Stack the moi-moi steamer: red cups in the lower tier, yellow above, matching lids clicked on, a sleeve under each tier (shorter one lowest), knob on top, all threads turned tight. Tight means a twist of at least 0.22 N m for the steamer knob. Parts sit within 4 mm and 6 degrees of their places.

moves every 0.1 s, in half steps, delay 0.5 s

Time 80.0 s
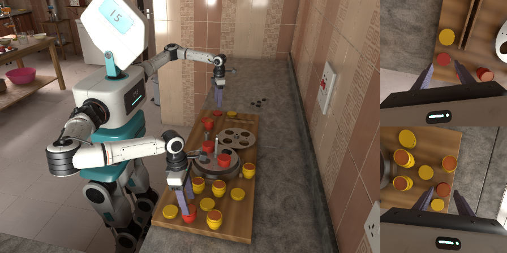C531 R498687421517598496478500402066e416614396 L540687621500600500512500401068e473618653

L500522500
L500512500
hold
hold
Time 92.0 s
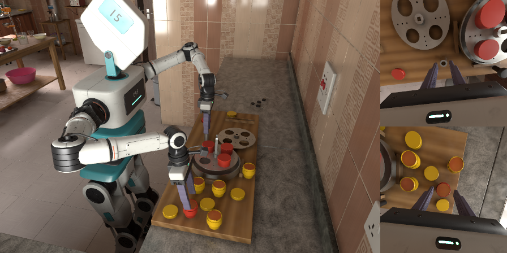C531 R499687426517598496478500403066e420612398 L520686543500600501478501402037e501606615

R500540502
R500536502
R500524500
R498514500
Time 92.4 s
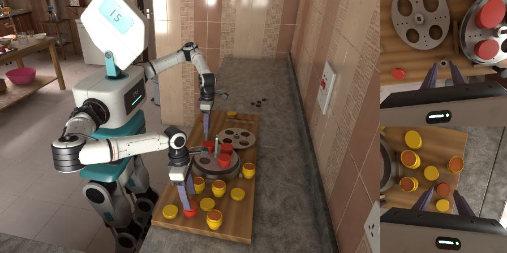C531 R499689426517599496478500403066e420613398 L520685543500600501478501402037e501606615

R500506500
hold
hold
R500500500500500500460
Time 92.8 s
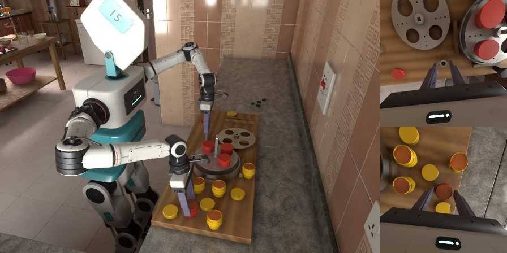C531 R499696426517599496478500403066e421615397 L520686543500600501478501402037e501606615

R500500500500500500460
R500500500500500500460
R500500500500500500460
R500500500500500500490
R500500500500500500490
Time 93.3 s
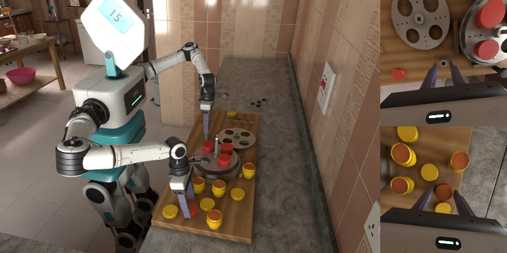C531 R499697426517599496478500403066e421615397 L520686543500600501478501402037e501606615

R500498500500500500490
R500492500
R500482500
R500466504
R503452510
R508446533
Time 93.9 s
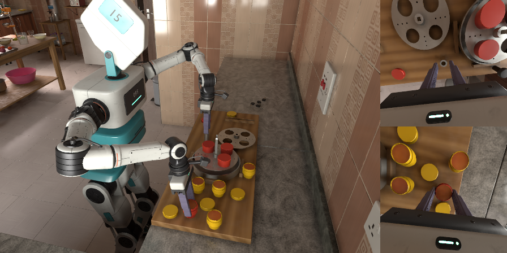C531 R499697426517599496478500403054e421615397 L520686543500600501478501402037e501606615

R515446559e537462520
R520452580
R523460592
R526470596
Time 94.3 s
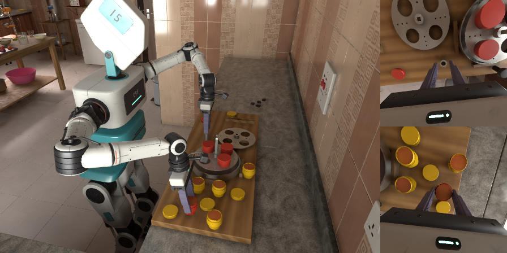C531 R499690427517598496478500403054e421613398 L520685543500600501478501402037e501606615

R526476596e566466548
R526482600e567468554
R526486600e565474557
R524494600e564482561
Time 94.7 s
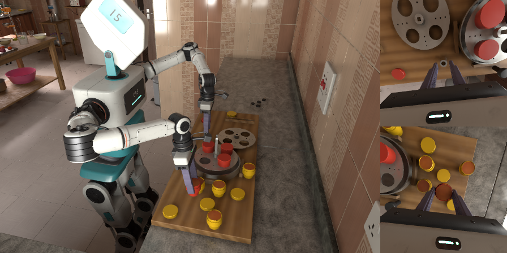C531 R503679444517599496478500403054e431605403 L520686543500600501478501402037e501606615

R524500598e562488565
R523508588e554494560
R519514570e545500553
R512520547
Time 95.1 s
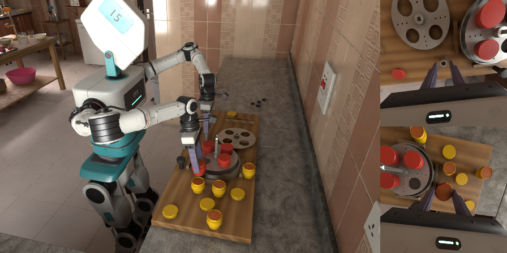C531 R509675466516599496477499403054e447598415 L520685543500600501478501402037e501605615

R508520529
R504512514
hold
hold
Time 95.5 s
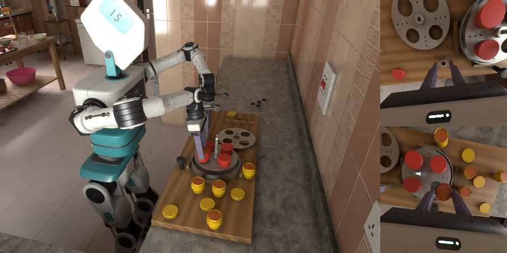C531 R514677485516599496477500403054e459597429 L520686543500600501478501402037e501606615

R500516498 L498512500
R502534500 L498524500498500500500
R502538500 L500528502e502506500
R500532500 L500524502
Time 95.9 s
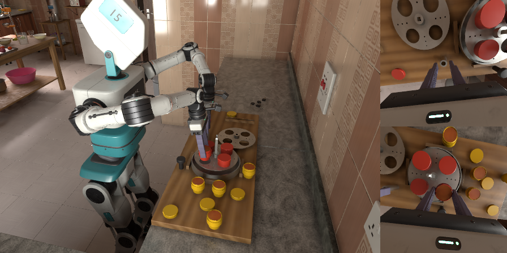C531 R515680489517599496478500403054e461598431 L520686543500600501478501402037e501606615

R498522500 L500514500
R500512500 L500508498
L500504500
L500502500
